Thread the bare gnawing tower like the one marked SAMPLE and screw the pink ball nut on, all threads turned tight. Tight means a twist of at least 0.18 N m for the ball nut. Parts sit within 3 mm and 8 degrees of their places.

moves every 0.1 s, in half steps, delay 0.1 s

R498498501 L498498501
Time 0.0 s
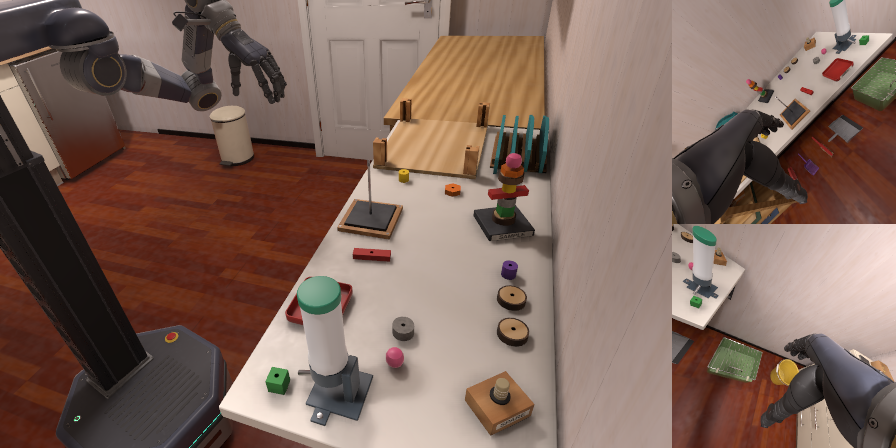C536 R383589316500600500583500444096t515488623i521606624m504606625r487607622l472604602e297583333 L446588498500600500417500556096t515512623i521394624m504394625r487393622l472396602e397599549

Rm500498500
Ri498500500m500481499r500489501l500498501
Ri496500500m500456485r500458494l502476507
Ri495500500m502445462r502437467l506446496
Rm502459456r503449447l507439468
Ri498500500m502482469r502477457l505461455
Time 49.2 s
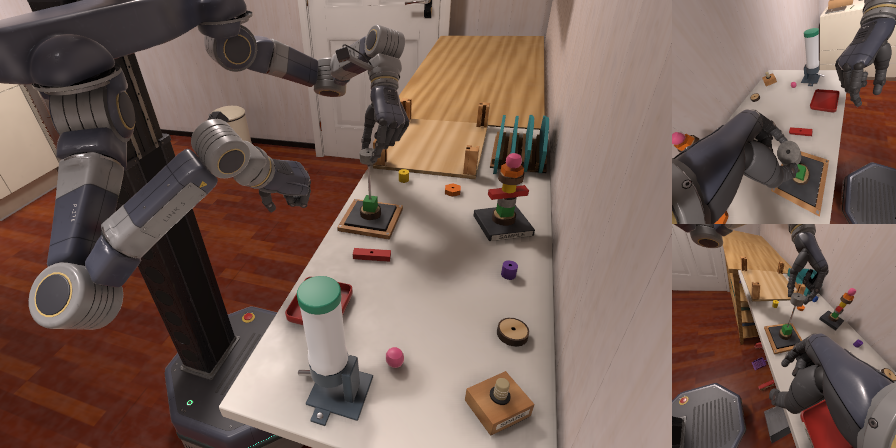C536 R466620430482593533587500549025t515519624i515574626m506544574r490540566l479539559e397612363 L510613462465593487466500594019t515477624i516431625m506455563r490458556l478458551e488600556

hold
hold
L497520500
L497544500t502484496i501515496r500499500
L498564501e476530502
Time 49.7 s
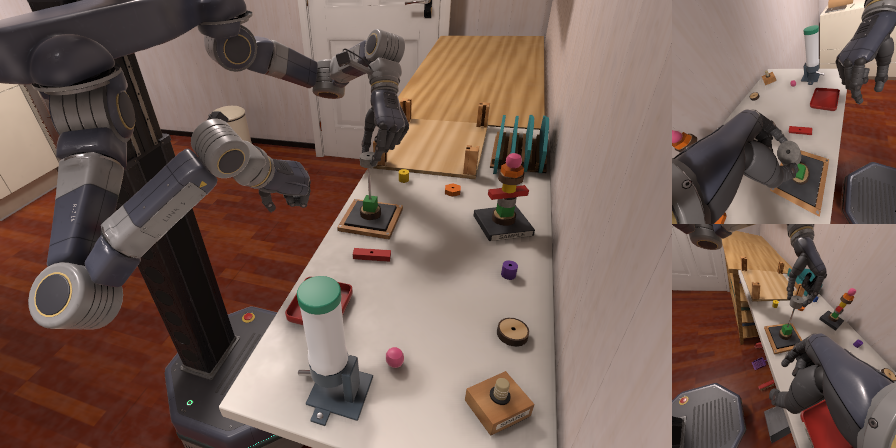C536 R466620430482593533587500549025t515519624i515574626m506544574r490540566l479539559e397612363 L510616462465593487466500594019t515477624i516431625m506455563r490458556l478458551e487601556

L498576501e473532502
L498580501e470536499
L498572501500500500500e473534496
L498548501e483522496
L497524500e493510498
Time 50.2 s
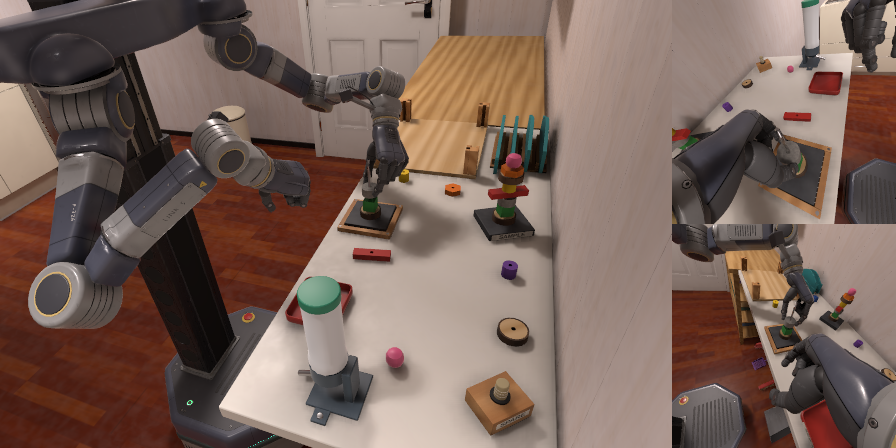C536 R466620430482593533587500549025t515519624i515574626m506544574r490540566l479539559e397612363 L510636463464593487466500594019t516477624i515431625m506455563r490457556l478458551e480610556

Lt500485497
L498500501
hold
hold
R513506500500492500500 L498498501t500488498i502511498
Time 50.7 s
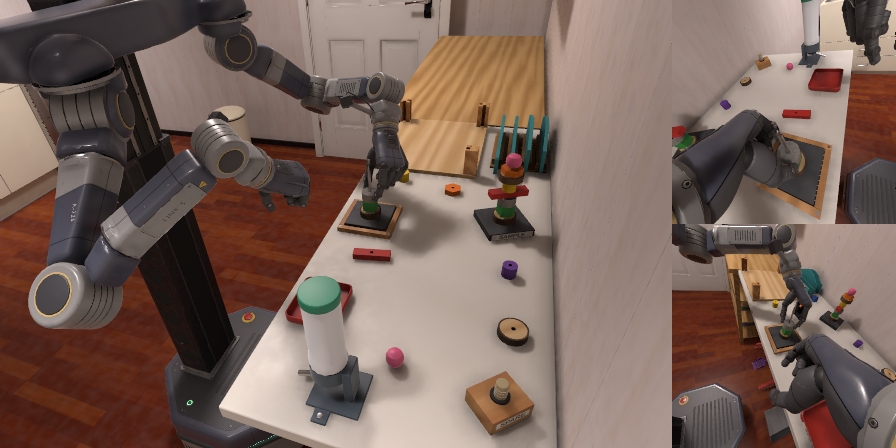C536 R466620430482593533587500549025t515519624i515574626m506544574r490540566l479539559e397612363 L510638463465593487466500594019t516477624i515431625m506455563r490457556l478458551e479612556

R530512498500484500500 L500494503t500496499i501504499
R547520497500474500500 L507478505t500501500i500499500
R560528497500468500500e566478495 L517464512500498500500t500502500i499498500
R566530497499464498500 L532470541502490496500t500503500i500497500
R566530497499464498500 L541490570504482492500t500505500i500495500m500500501r500500501l500500501
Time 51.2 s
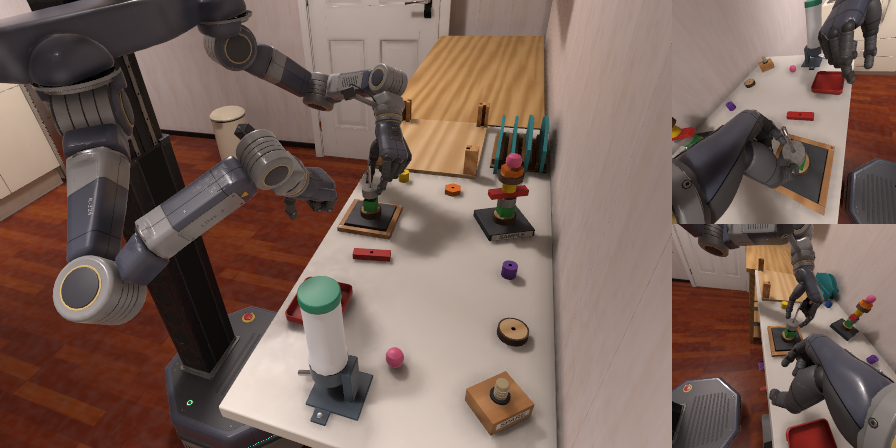C536 R477625429474592528575500567025t515519624i515574626m506544574r490540566l479539559e407609362 L513633465465593487464500593022t516479624i514429625m506455563r490457556l478458551e480610556

R566530497500464500500 L545508588504478489500t499505500i500494500m500501505r500501502e459504542
R566530497500464500500 L543520592505476491500i500496500m500500506r500502506l501502505e455506540
R567532496499462498500 L543526592505474491500t499501500m500500506r500501504l500501503e453508534
R567532496500462497500 L544526591507476489500m500500506l501503504e456508529
R566532495500464497500 L544526591508476491500r500500502l501502503e461506522
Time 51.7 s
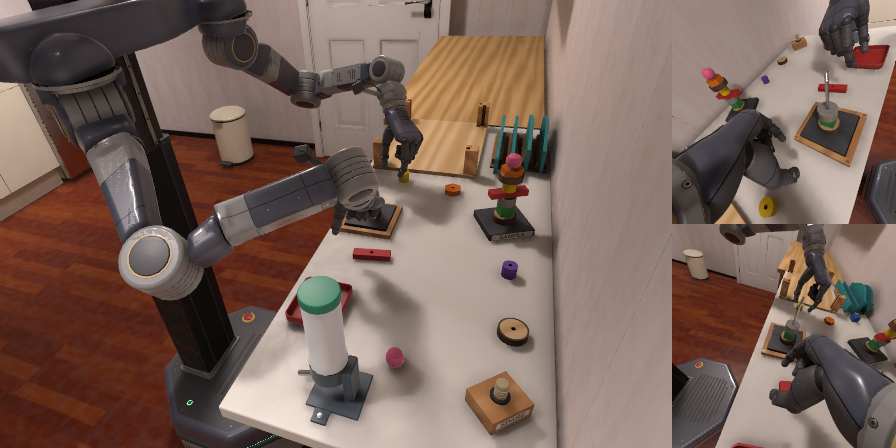C536 R496633428466593517546501589025t515519624i515574626m506544574r490540566l479539559e430602367 L526637489477596484444500583029t515484624i514423625m506456570r490459561l478460555e470611566

R564532496499466498500 L542524588508476491500m500500503e466506518
R558534498500468500500 L533518571506480492500r500500502e475504513
R545536501500474500500 L521514550505486496500m500500501r500500502l500499501e486502509
R525530502499486498500 L511506525r500500502e495500504
R507518502 L499500506502498499500r500500502l500499501e500498500
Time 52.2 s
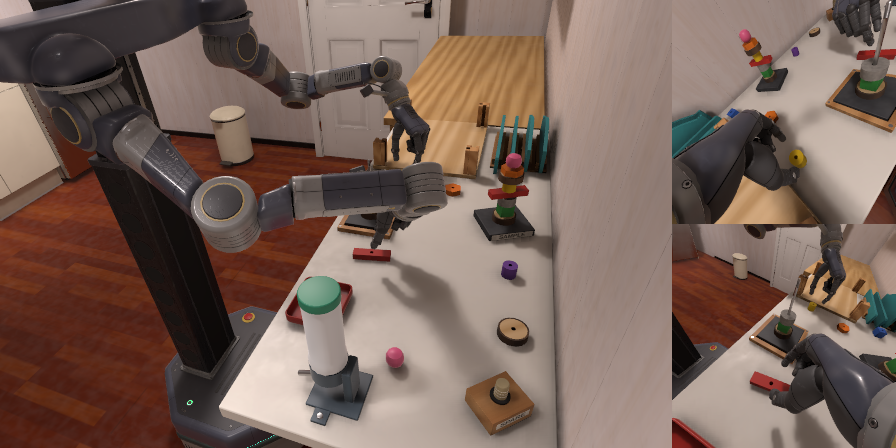C536 R511643428462592507519500598025t515519624i515574626m506544574r490540566l479539559e452594382 L536643508485598486431500572029t515484624i515423625m506456574r490459564l479461558e461612571

R499508498500500497500 Ll500500501
hold
L499498498
hold
hold
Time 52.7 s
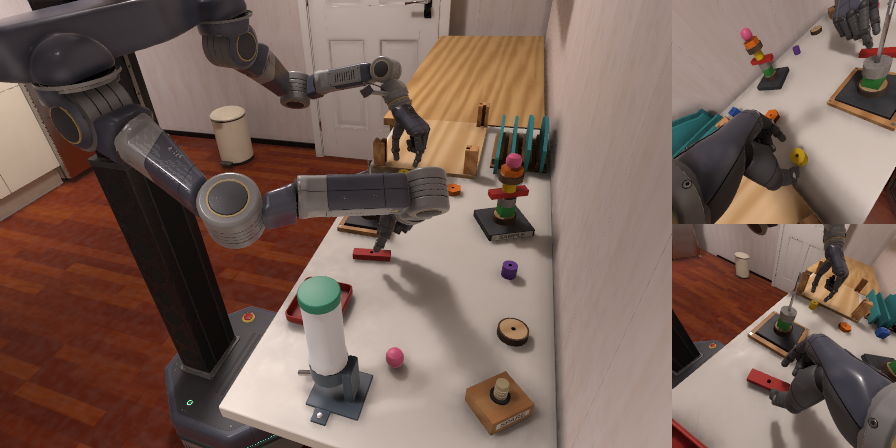C536 R512645428463593507519500598025t515519624i515574626m506544574r490540566l479539559e454593385 L536643508486598487430500572029t515484624i515423625m506456574r490459566l478461559e461612571

hold
R495498497
R493498495 L496498495
hold
hold
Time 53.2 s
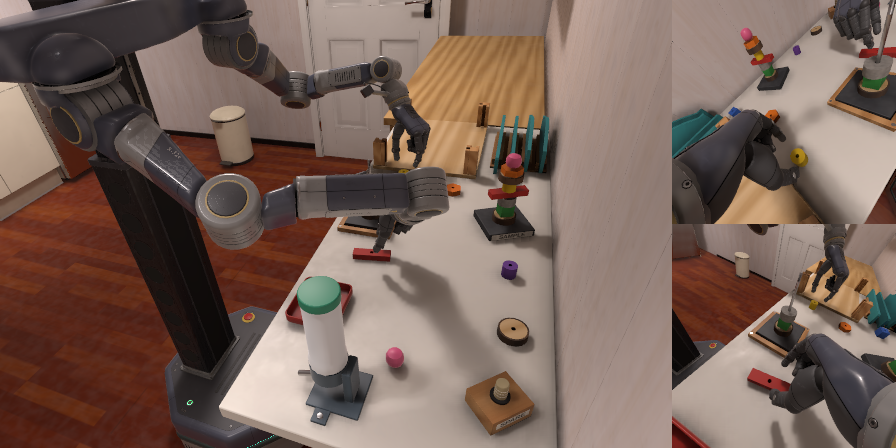C536 R511645428463593507519500598025t515519624i515574626m506544574r490540566l479539559e453594384 L536643507486598487430500572029t515484624i515423625m506456574r490459566l478461559e461612571

L497498500
hold
R494506499t500505500i500494500
R488522502
R483532501i500494500
R484532500t500504500i500494500
R487524500i500494500
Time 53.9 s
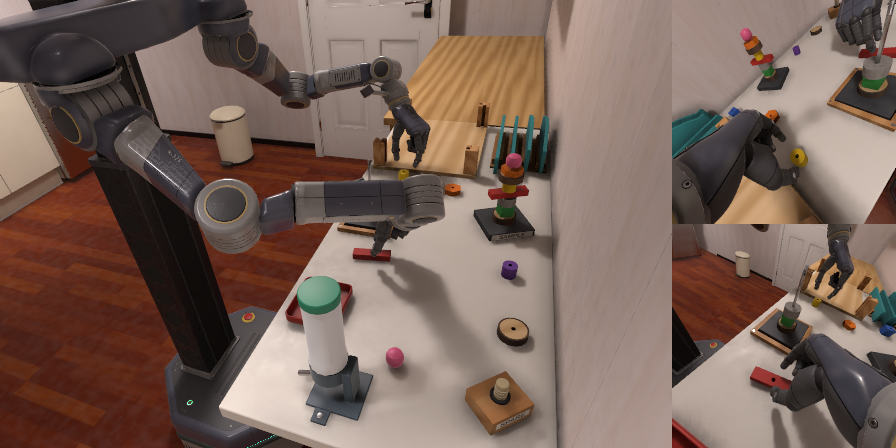C536 R510649428463593507519500598018t515524624i515569626m506544574r490540566l479539559e452596384 L536643508486598487430500572029t515484624i515423625m506456574r490459566l478461559e461612571

R490516501t500504500i500494500
R493510501t500504500i501493500
R496506501t500504500i501493500
R496504501t500501500i501496499
Rt500507498i501492497m500500499r500500499l500500499
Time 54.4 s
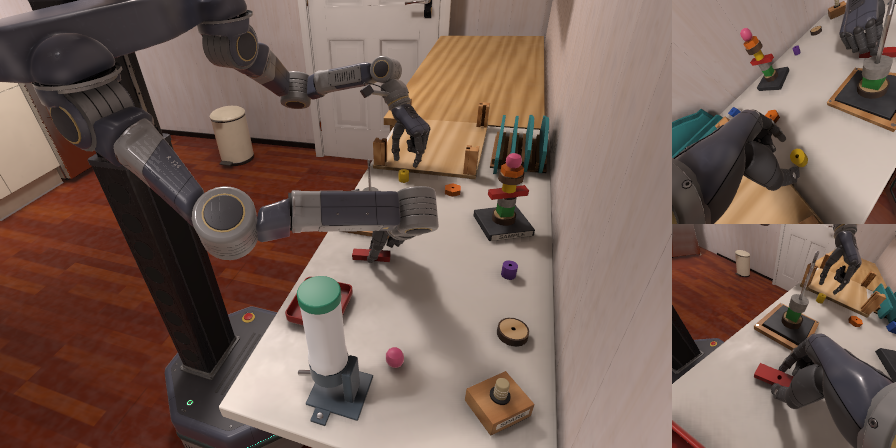C536 R508653428463593507519500598010t515527625i516561626m506544574r490540566l479539559e451599384 L536643508486598487430500572029t515484624i515423625m506456574r490459566l478461559e461612571

R496500498t501513496i502488495m500500497r500500497l500500497
R496496498t501516495i502487495l501500497
R497486500i502486496m500500497r500500497
R497472500i502486495m500500497r500500497l501501498
R499470498t502514496m500500497l500500498
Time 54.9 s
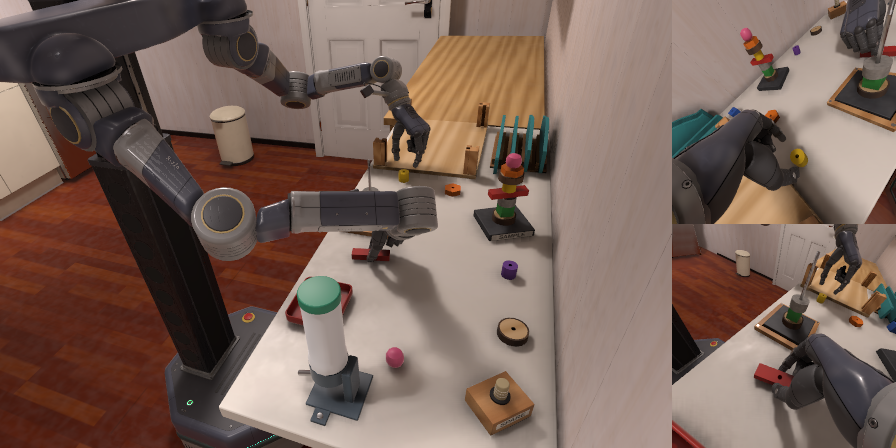C536 R508653428463593507519500598008t515529624i516560626m506544571r490540563l479539556e450599384 L536643507486598487430500572029t515484624i515423625m506456574r490459566l478461559e461612571

R496482498i502485495m500500497r500500497l500500498
Rm500500497r500501497l500500498
hold
Rm500500497r500501497l500501498
R498490501500502500500
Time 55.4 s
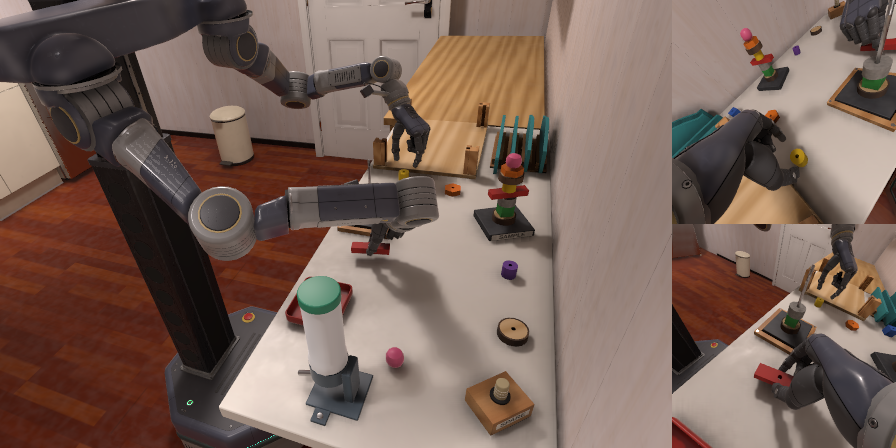C536 R508649428463593507519500598009t515529624i515560626m507544566r490541559l479540553e450598383 L536643507486598487430500572029t515484624i515423625m506456574r490459566l478461559e461612571

R498470504500510500500e496490485
R499444508500520500500m500501498r500501499l500501499
R499418514500528500500
R498402517500534500500
R497396518500536500500e485474466
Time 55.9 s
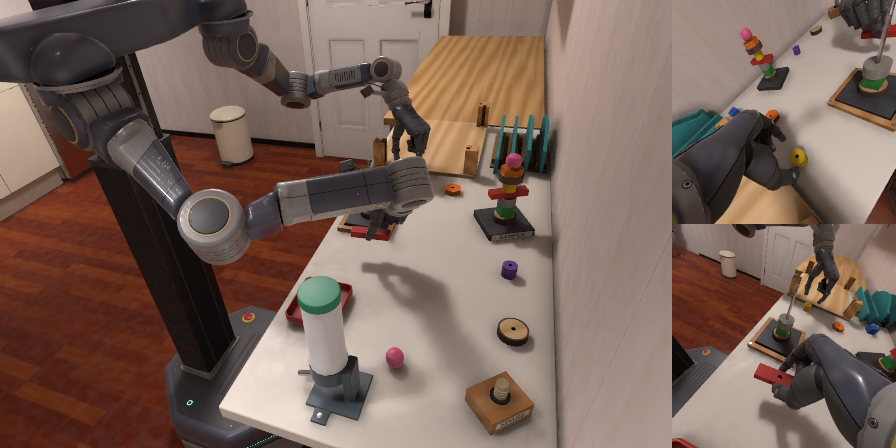C536 R508638430465593512532500595009t515529624i515560626m507545563r490542557l478542551e447596378 L536643507486598487430500572029t515484624i515423625m506456574r490459566l478461559e461612571

R500396518500536500500e490468469
R500402518501536502500e492468475
R498416520503536500500
R498436520503538500500
R498458520500538500500
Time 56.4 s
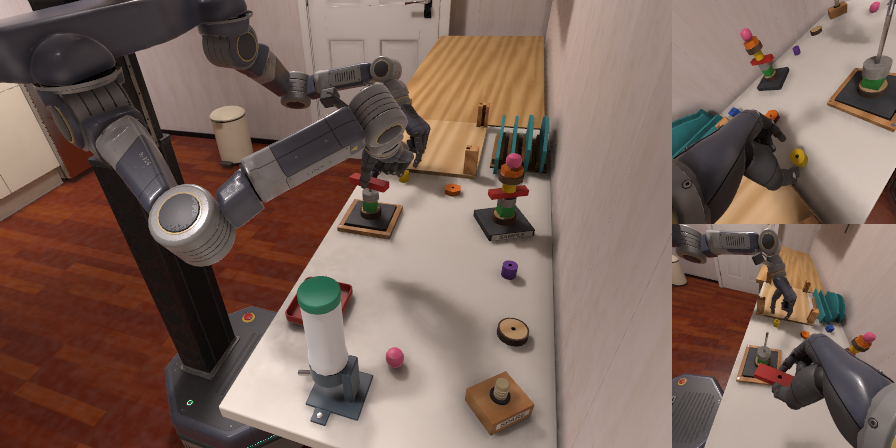C536 R509611436471593523562500579009t515529624i515560626m507545563r490542556l478542551e444588370 L536642508486598487430500572029t515484624i515423625m506456574r490459566l478461559e461612571

R498476520500536500500
R498488520500536500500
R500496518501538502500e490492488
R498500520500538500500
R498500520500536500500
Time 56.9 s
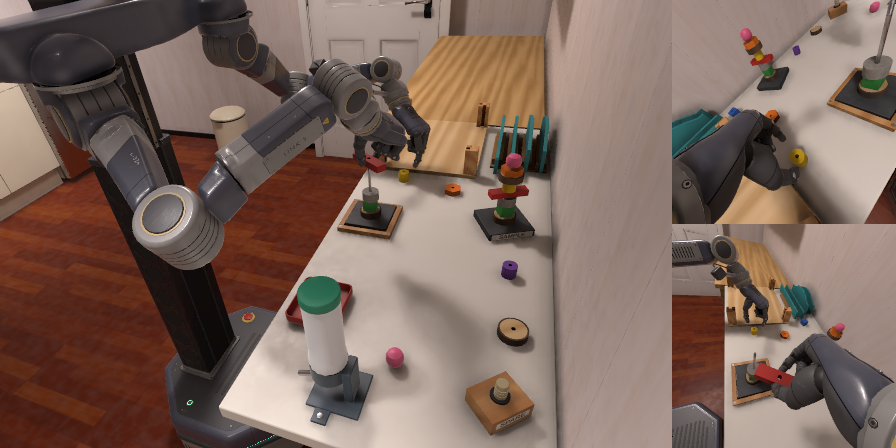C536 R510605442480593532585500552009t515529624i515560626m507545563r490542556l478542551e441586366 L536643507486598487430500572029t515484624i515423625m506456574r490459566l478461559e461612571

R498498520500536500500
R497498521500538500500
R497498521500538500500
R498500520500536500500
R498500520500536500500e518482509
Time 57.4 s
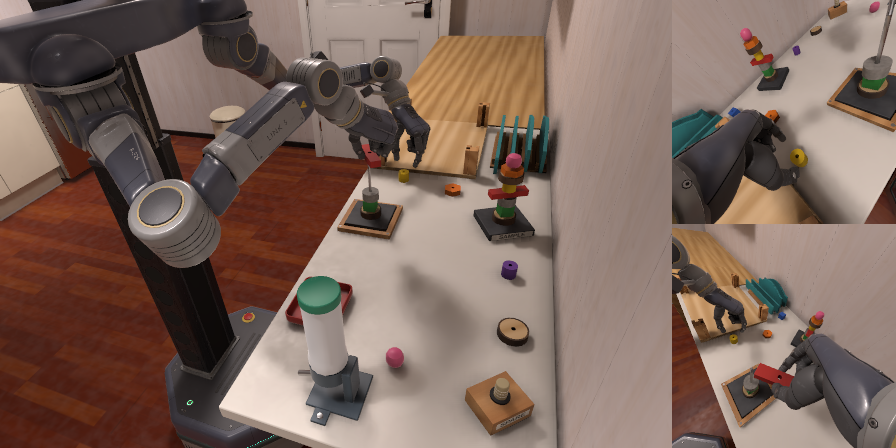C536 R510605448494593537599500517009t515529624i515560626m507545563r490542556l478542551e442584366 L536643507486598487430500572029t515484624i515423625m506456574r490459566l478461559e461612571

R498500523500536500500
R498498523500538500500
R497498521500538500500
R498498520500536500500
R500500521500536500500
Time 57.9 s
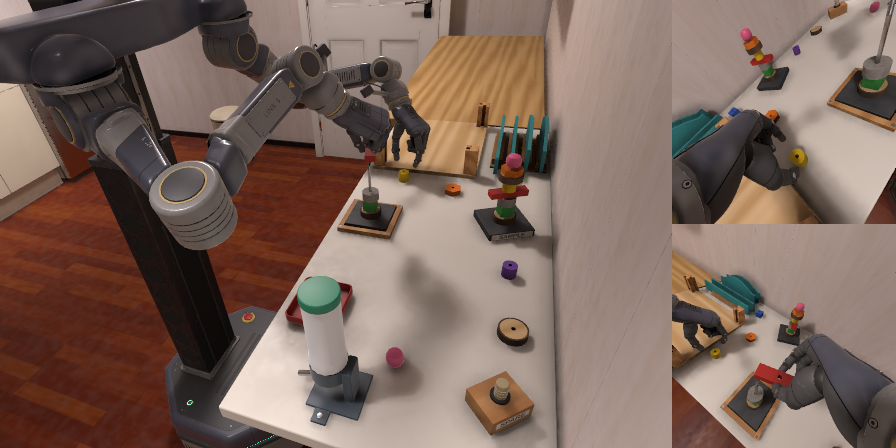C536 R511605454505593537599500486009t515529624i515560626m507545563r490542556l478542551e448580370 L536643508486598487430500572029t515484624i515423625m506456574r490459566l478461559e461612571

R497510518500532500500
R496526511502520499500e514504520
R498530504502510499500
R497516500
hold
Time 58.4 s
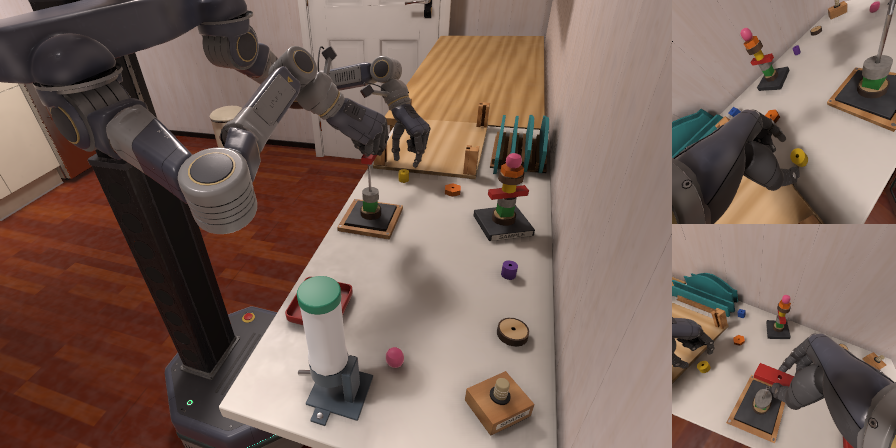C536 R511610458514593535593500463009t515529624i515560626m507545563r490542556l478542551e454581377 L536643508486598487430500572029t515484624i515423625m506456574r490459566l478461559e461612571

hold
hold
hold
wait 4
R492502512
R487506522
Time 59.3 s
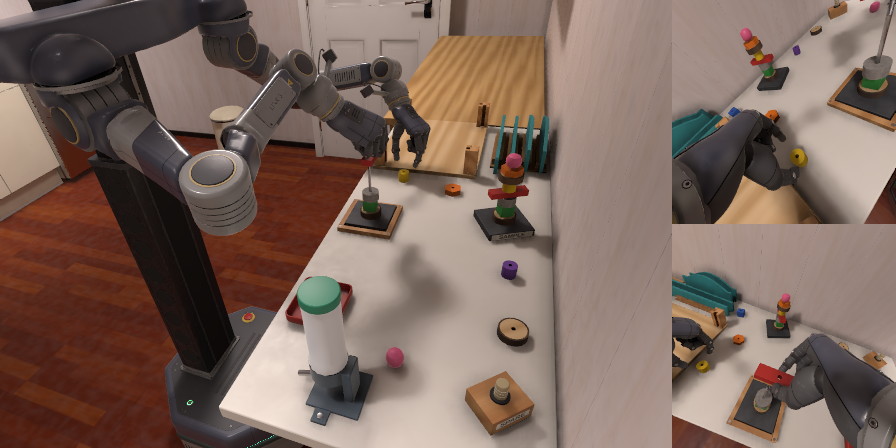C536 R511610458514593535593500463009t515529624i515560626m507545563r490542556l478542551e454581377 L536643508486598487430500572029t515484624i515423625m506456574r490459566l478461559e461612571

R487506519
R492504509
R497506503
R497506500
R496508498
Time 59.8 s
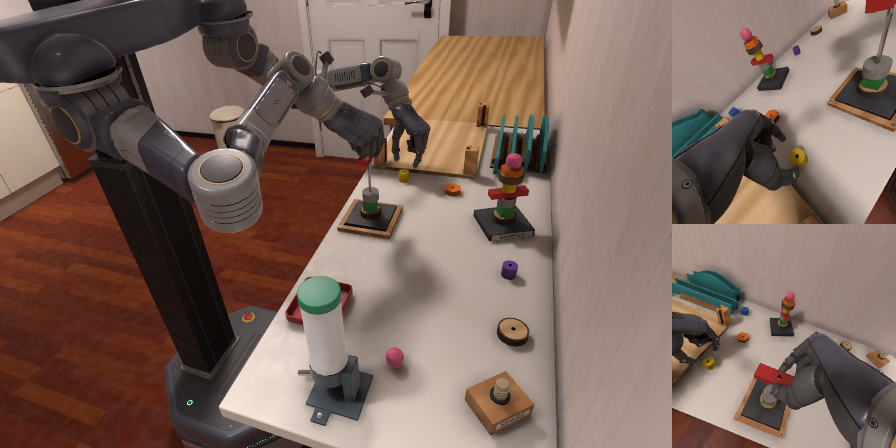C536 R510612462514593535593500463009t515529624i515560626m507545563r490542556l478542551e455582380 L536643508486598487430500572029t515484624i515423625m506456574r490459566l478461559e461612571

R496510498
hold
hold
hold
R497514500
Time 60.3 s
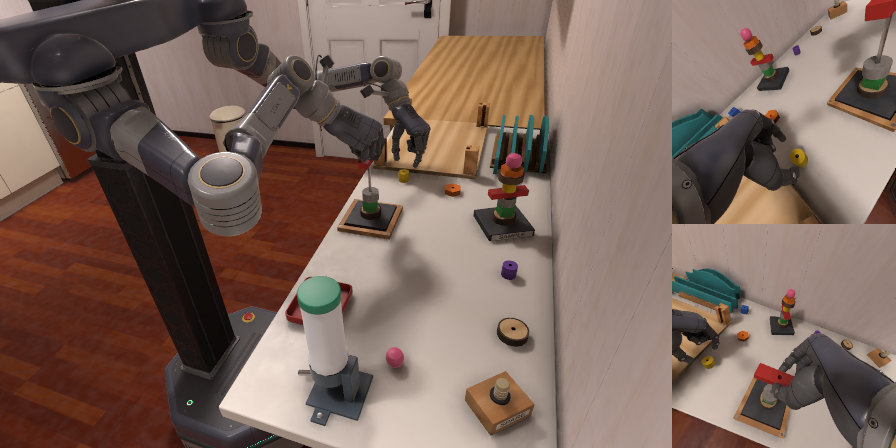C536 R509614462514593535593500463009t515529624i515560626m507545563r490542556l478542551e455583380 L536643508486598487430500572029t515484624i515423625m506456574r490459566l478461559e461612571

R497530500
R496548498e490520498
R496562498e487526497
R497570497e487532500
R497560500e488530502
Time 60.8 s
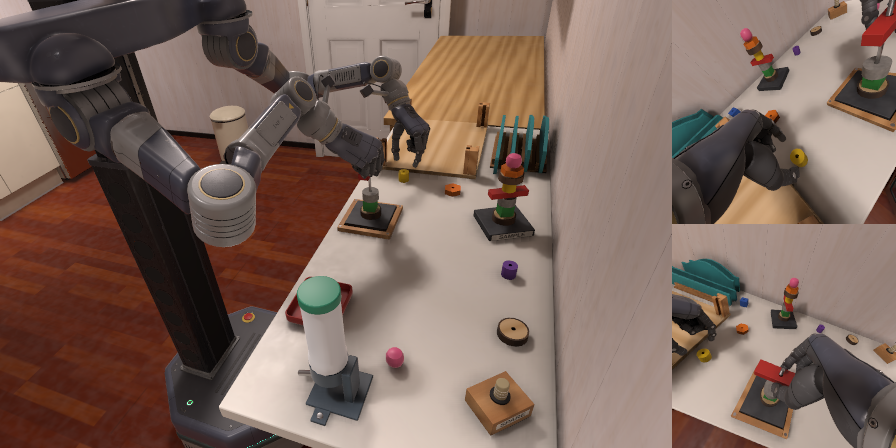C536 R509625462514593535593500463009t516529624i515560626m507545563r490542556l478542551e453587379 L536643508486598487430500572029t515484624i515423625m506456574r490459566l478461559e461612571

R497540500500500500500
R497520500
hold
hold
hold
R496508498
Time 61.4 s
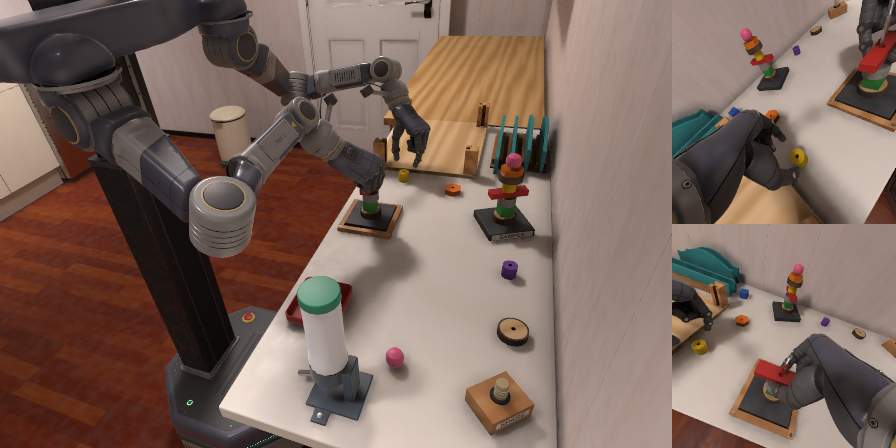C536 R509633462514593535593500463009t516529624i515560626m507545563r490542556l478542551e451592380 L536643508486598487430500572029t515484624i515423625m506456574r490459566l478461559e461612571

R496516498
hold
hold
hold
R497504500t500510498i502489497r500501499
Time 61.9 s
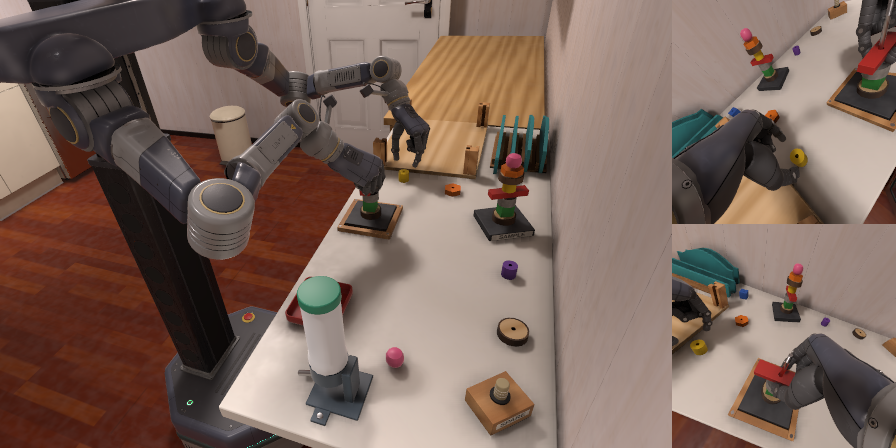C536 R510634462515592535593499463008t516529624i516559625m507545563r490542556l478542551e450593379 L536642508486598487430500572029t515484624i515423625m506456574r490459566l478461559e461612571

R496498501t500503499i501496499r500501500
R494496499t500499500i500501500r500499500
Rt500498500i499502500r500499500
R497498500t500497500i499502500
Rt500496500i499503499
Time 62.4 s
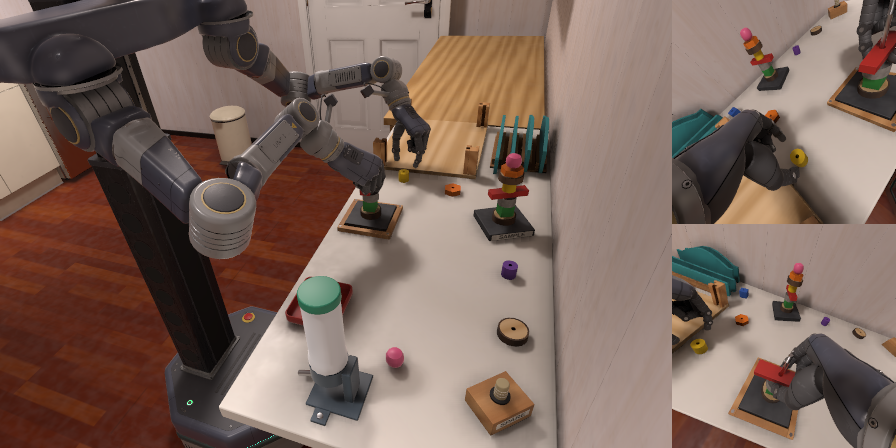C536 R509633462514593535593500463011t516527624i515562626m507545563r490542556l478542551e451593380 L536643507486598487430500572029t515484624i515423625m506456574r490459566l478461559e461612571

Rt500495500i500509499m500498503r500499502l501498502
Rt499498500m500499504r500499506l501497503
Ri500505500m500499508r500499505l500498505
Ri500501500m500499507
R496484495t499508500i500492500m500500507r500500505l500500505
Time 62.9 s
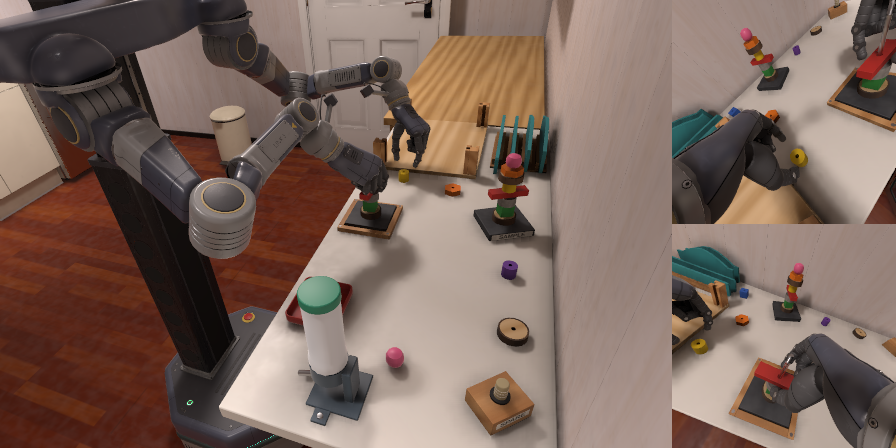C536 R509633462514593535593500463019t516523624i515571625m507544567r490540561l479539554e451593380 L536643508486598487430500572029t515484624i515423625m506456574r490459566l478461559e461612571

R492456494t500502500i500499500e506476495
R492452494t501507499i501495499m500501500r500500502l501500501e508472494
R495474497t500503500i500496500m499500501r500500501l501500501
Rt500502501i500497501
Rt499501501i499498501l500500501
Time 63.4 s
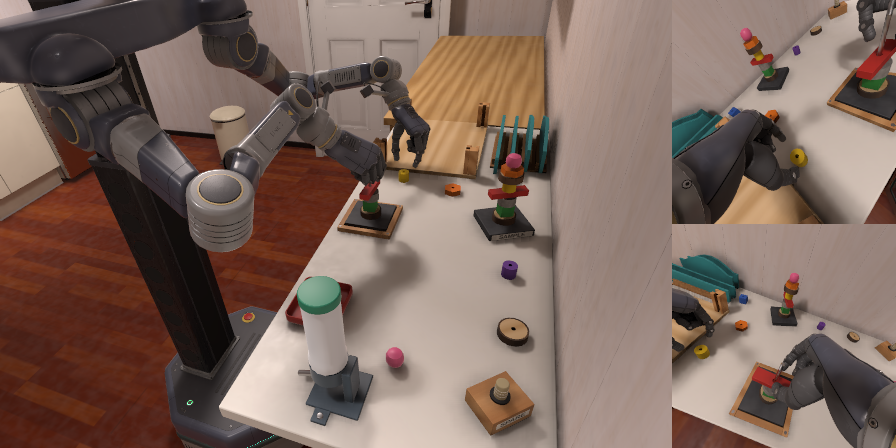C536 R509626461514593535593500463010t516530623i516565625m507544573r490540565l479539559e452589379 L536643508486598487430500572029t515484624i515423625m506456574r490459566l478461559e461612571

Rt500503500i500496500
Ri500495499m500501500
Rt501509498i502490497m500500498r500500498l500501498
Rt500492500i500509500m500501500r499500500l500501500 L496508498t500495500i501506500
R499498498l500500501 L495526497
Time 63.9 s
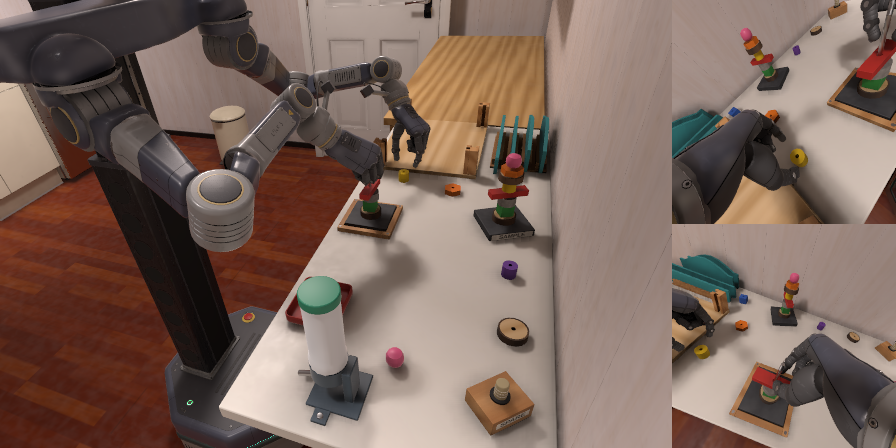C536 R509626461514593535593500463002t516534624i516558625m506544574r490540565l479539559e452589379 L536643508486598487430500572029t515484624i515423625m506456574r490459566l478461559e461612571

R496488495m500500501r500500501 L493534495t500495500i500506500
R494474490i499504500 L493532495t500495500i500505500
R491466486 L493526495t500496500i500505500
R491462486 L495518497t500496500i500506500
R493470488 L496510498t500495500i500506500
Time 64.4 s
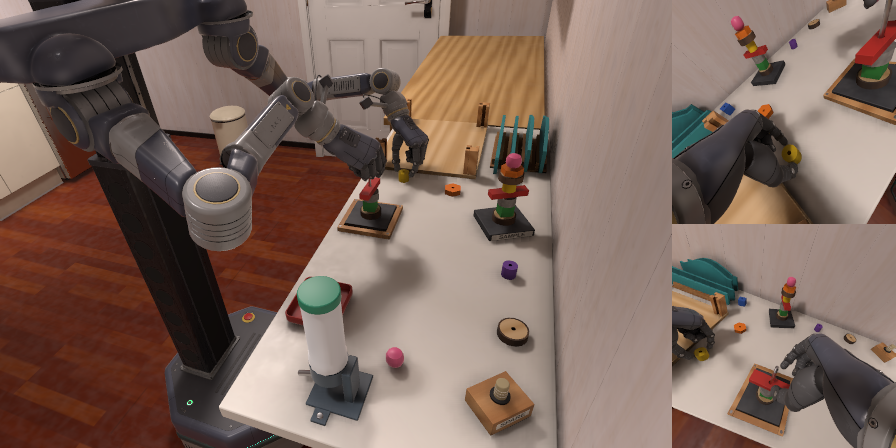C536 R508622459514593535593500463017t515524624i515569625m506544575r490540566l478539560e451587377 L535650507486598487430500572018t515477625i515431626m506456574r490459566l478461559e458616569

L497504497t500495500i500506500
L497502497t500499499i500502499
Lt500494498i501507498m500500499r500500499l500500499
Lt501488497i502512496m500500497r500500497l501500497
L497494500t501485496i502514496
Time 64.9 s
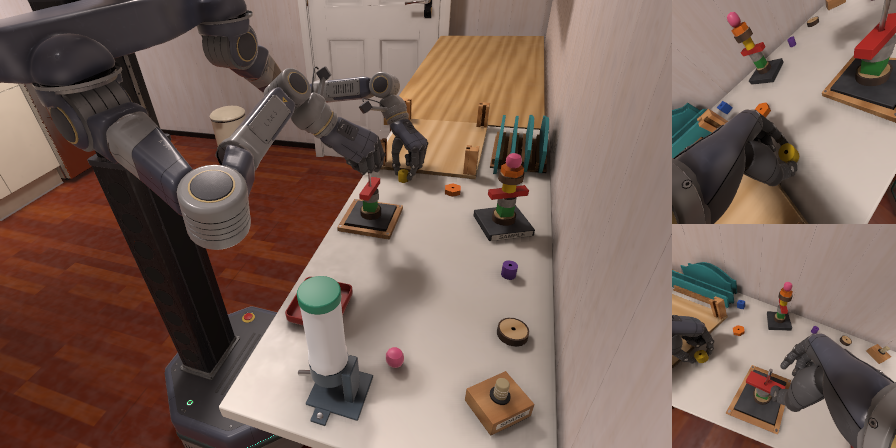C536 R507618458514593535593500463018t515524624i515569625m506544574r490540566l478539560e451586376 L535652506486598487430500572013t515474624i515436625m506456574r490459565l478461559e458617568

L497484500m500500497r500500497l501499497
L497470500t501485496m500500497r500500497l501499497
L497472497i502514496m500500497e511484509
L497484497m500500497r500500497l500500498
hold
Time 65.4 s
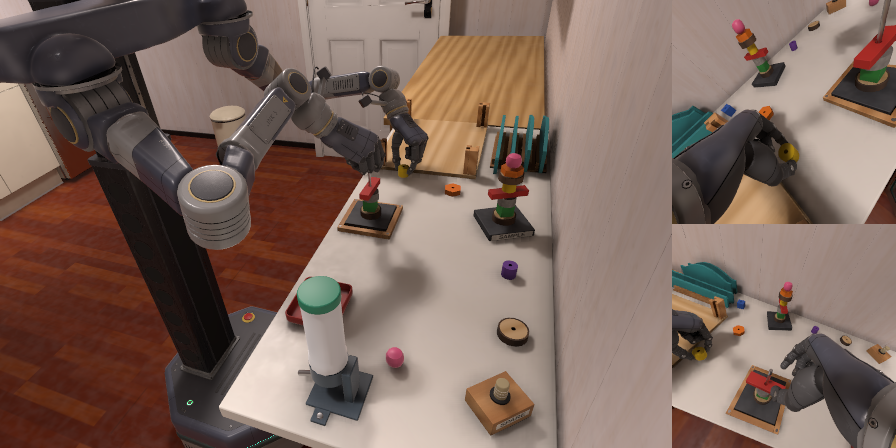C536 R507618458514593535593500463018t515524624i515569625m506544574r490540566l478539560e451586376 L534648506486598487430500572012t516473624i515436625m507456569r490459561l479460554e459615569

L497498500m500500497r500499497l500500498
hold
Lm500500497l500499498
R499498496t500495500i500505500 L496496498m500500497r500499498
R507504481500504500500t500487500i500513500 L492480491
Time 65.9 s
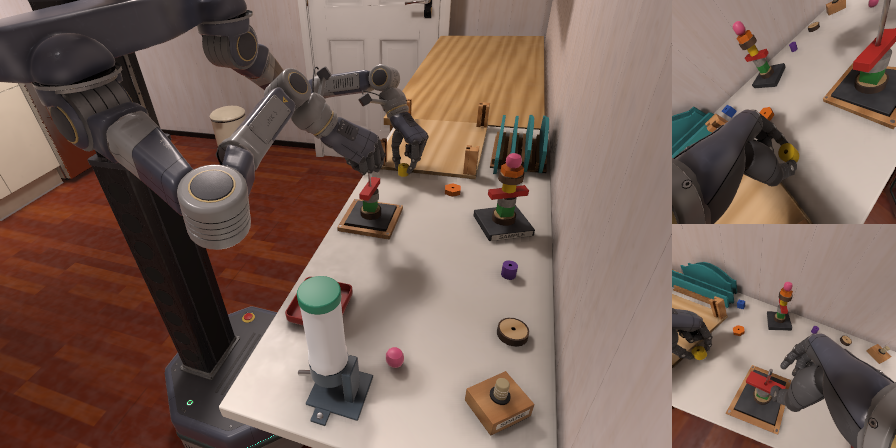C536 R507618458514593535593500463018t515524624i515569625m506544574r490540566l478539560e451586376 L534647506486598487430500572012t516473624i515436625m507456565r490459557l479460552e459614570

R519510461502508499500t500482500i500518500e482504481 L487460482
R531518435503514497500e469508469 L483436470m500499499r499499499l500499500
R542524416504518499500e459514464 L477418460
R545528408504518499500e459514467 L474408456
R547528406505518496500e461516472 L473406458
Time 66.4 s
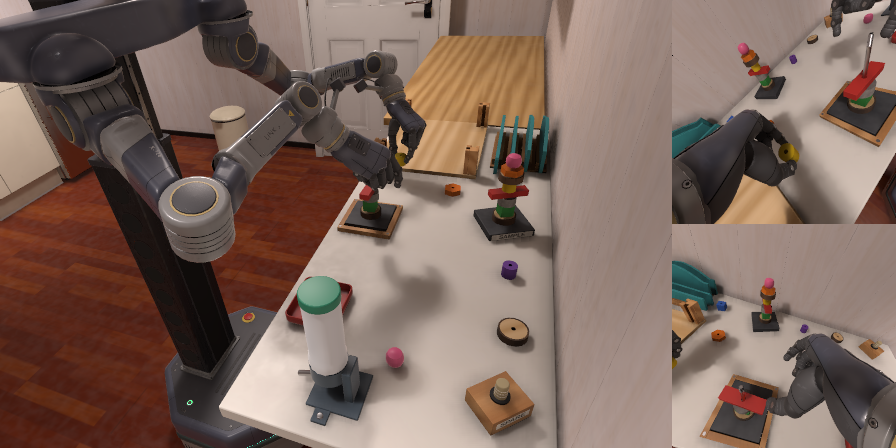C536 R515622445518592535589500454045t515506624i515588625m506544574r490540566l478539560e445588370 L531635500486598487430500572012t516473624i515436625m507455562r490457556l478459551e463610571

R548526408505518496500e466514479 L473406458
R548526408503518497500 L473408455
R548526408503520497500 L469418450
R548528408503520495500e484510493 L464430441
R547526409503518495500 L457458427e549466475
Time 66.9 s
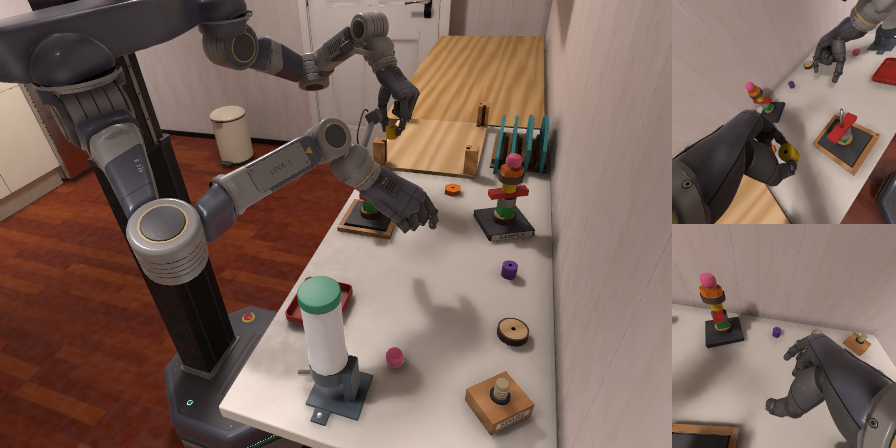C536 R529630420526590535580501440046t515505624i515588625m506544574r490540566l478539560e436592365 L524610488486598487430500572012t516473624i515436625m507455562r490457556l478458551e476598570

R547526409502518496500 L451486416e546478464
R547526409503520497500 L447500411e545488454
R548526411505520496500 L449504417e544492450
R548526411503520495500 L465518443e525504464
R548528411502518496500 L483530473e503516485
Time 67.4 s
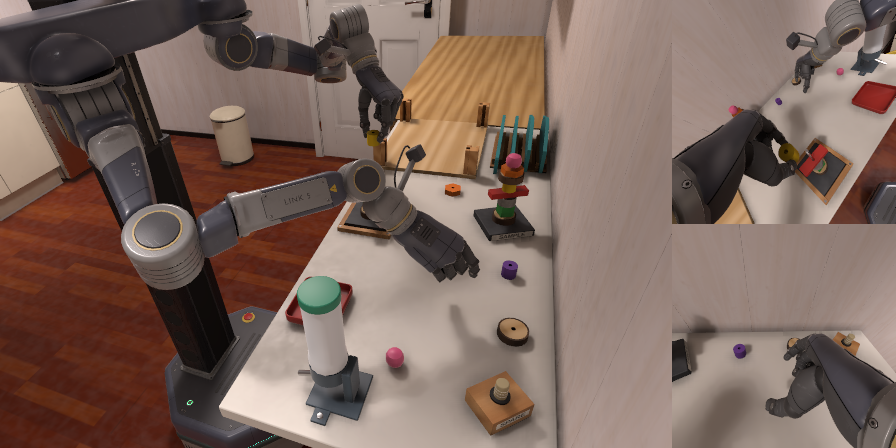C536 R545638392535588533567501425046t515505624i515588625m506544574r490540566l478539560e436593365 L511606464486598487431500572012t516473624i515436625m507455562r490457556l478458551e490593559

R546526412502518496500 L491526492
R544524416501518494500 L496518501
R536518434501516494500 L500512503
R526512453500512497500 L498510501
R514506476 L497506500
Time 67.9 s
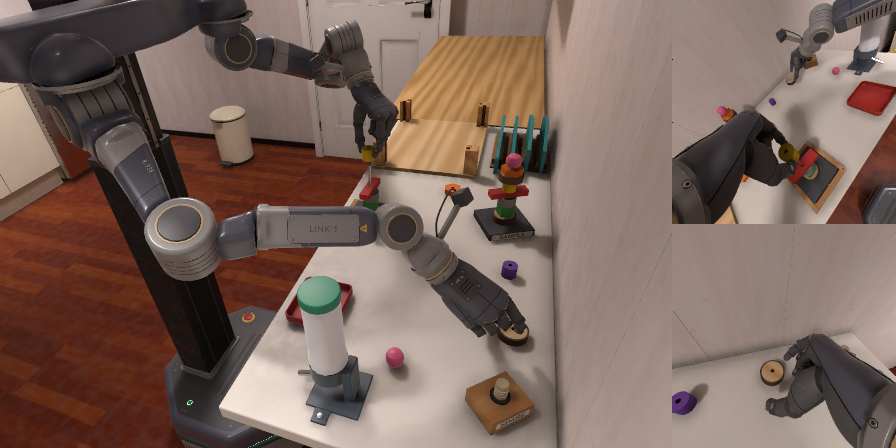C536 R557645370543586528554500416046t515505624i515588625m506544574r490540566l478539560e442593371 L510612463486598487430500572012t516473624i515436625m507455562r490457556l478458551e489596559

R502500493
hold
Lt500486497
hold
hold
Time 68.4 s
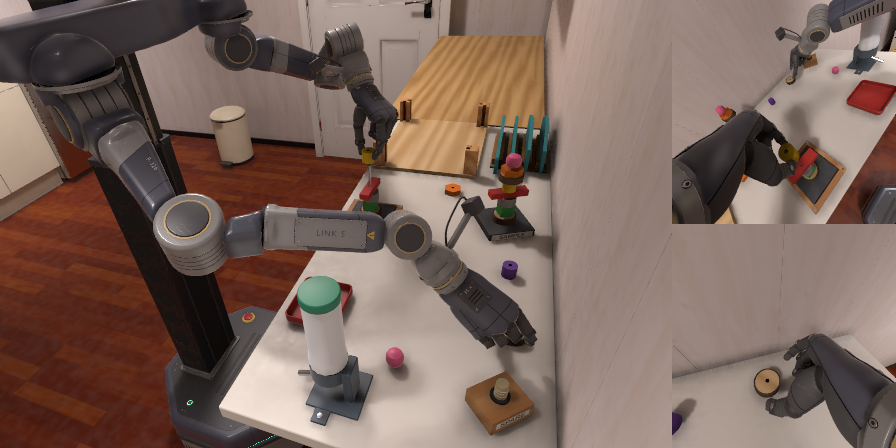C536 R558645368544586527553500415046t515505624i515588625m506544574r490540566l478539560e443593371 L510612462486598487430500572012t515473624i515436625m507455562r490457556l478458551e488596558

R500500503 L498500501
R499498506 L500500503
R498498504
hold
hold
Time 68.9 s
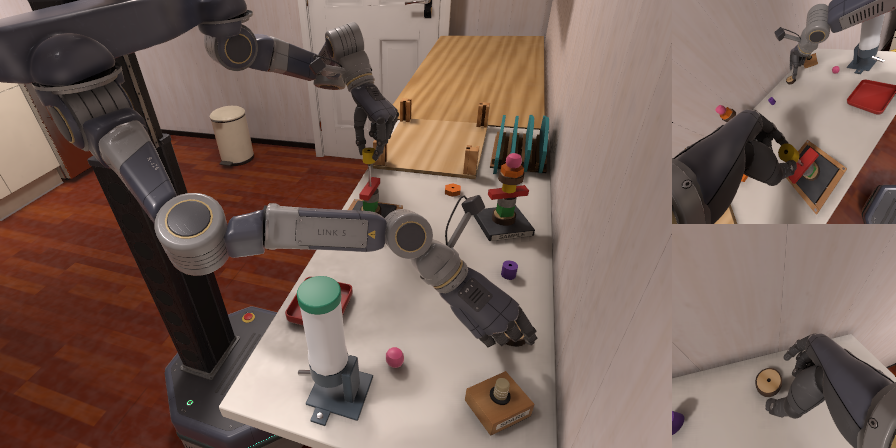C536 R559646369543586527553500415046t515505624i515588625m506544574r490540566l478539560e443593371 L510613463486598487430500572012t515473624i515436625m507455562r490457556l478458551e488596559

L497522500
L497546500
L498564501
L498568501e470536507
L497548500
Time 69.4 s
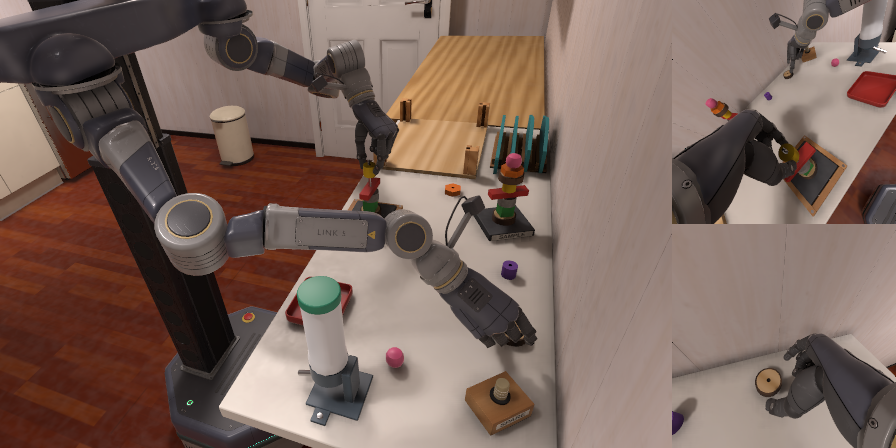C536 R558646369543586527553500415046t515505624i515588625m506544574r490540566l478539560e443593371 L510623463486598487430500572012t515473624i515436625m507455562r490457556l478458551e484602559

L497524500
hold
hold
hold
R505514506t500507500i500494500 Lt501493498i501507498
